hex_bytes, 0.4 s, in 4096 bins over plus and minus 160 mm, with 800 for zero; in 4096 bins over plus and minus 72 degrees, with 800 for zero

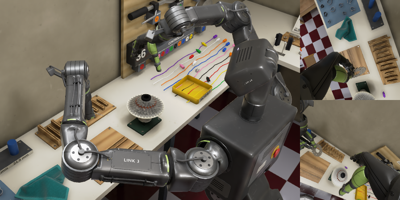R 23 679 1043, 0 100 0, -73 0 68, 96, tips 15 -12 123, 21 106 124, 4 106 125, -13 107 122, -28 104 102. L -176 837 952, 28 71 65, 27 -70 65, 0, tips 15 -39 124, 24 -52 126, 6 -52 125, -11 -42 56, -22 -42 51. Base. Camera 1067, 3 63 77, 100 -5 0

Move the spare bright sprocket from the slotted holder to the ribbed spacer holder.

7FB8008008008008000008008008008008008008008008008008008008008008007FE803802800800800FF5800800800800800800800800800800800800800800800765A8F85A
